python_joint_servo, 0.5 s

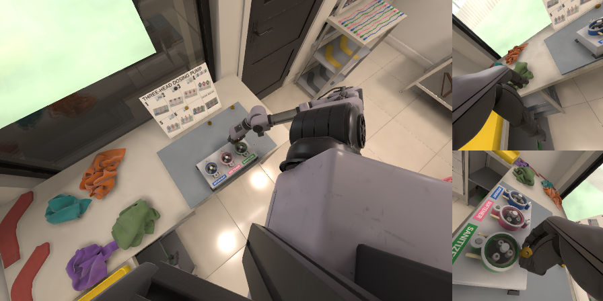R joints -46 49 116 58 -30 -34, 228 -380 911, -1 0 -100, 77 64 -1, 18, tips 15 29 124, 22 62 125, 5 63 126, -11 40 63, -27 38 57. L joints -39 3 143 13 -69 -19, 249 240 1022, 0 0 -100, -94 34 0, 96, tips 15 12 123, 26 -105 124, 5 -106 125, -16 -106 122, -40 -102 103. Torso joints 647. Base. Camera 177 -49 1732, 10 -30 -95, -94 -33 0
right.servo_j([-0.807, 0.850, 2.019, 1.020, -0.525, -0.601])
right.gripper.move(0.018)
right.move_thumb(0.015, 0.029, 0.124)
right.move_index(0.022, 0.062, 0.125)
right.move_middle(0.005, 0.063, 0.126)
right.move_ring(-0.011, 0.040, 0.063)
right.move_little(-0.027, 0.038, 0.057)
left.servo_j([-0.688, 0.044, 2.501, 0.232, -1.201, -0.327])
left.gripper.move(0.096)
left.move_thumb(0.015, 0.012, 0.123)
left.move_index(0.026, -0.105, 0.124)
left.move_middle(0.005, -0.106, 0.125)
left.move_ring(-0.016, -0.106, 0.122)
left.move_little(-0.040, -0.102, 0.103)
torso.move(0.647)
base.move(0.000, 0.000, 0.000)

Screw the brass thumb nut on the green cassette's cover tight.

right.servo_j([-0.805, 0.403, 2.008, -0.142, -0.623, 0.721])
right.gripper.move(0.004)
right.move_thumb(0.017, 0.050, 0.117)
right.move_index(0.021, 0.050, 0.121)
right.move_middle(0.005, 0.050, 0.120)
right.move_ring(-0.011, 0.041, 0.057)
right.move_little(-0.027, 0.039, 0.053)
left.servo_j([-0.687, 0.033, 2.501, 0.229, -1.203, -0.336])
